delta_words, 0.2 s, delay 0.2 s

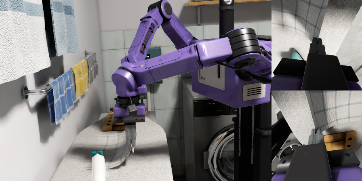R -25 387 1191, 0 100 -1, -100 0 6, 3. L -39 388 929, 0 100 0, 100 0 -5, 3. Base. Camera 612, -2 23 97, 100 7 0

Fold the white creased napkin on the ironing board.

R right 4 up 72 near 1 tipaway 0 open 3 L right 4 up 73 near 1 tipaway 0 open 3 B500500500
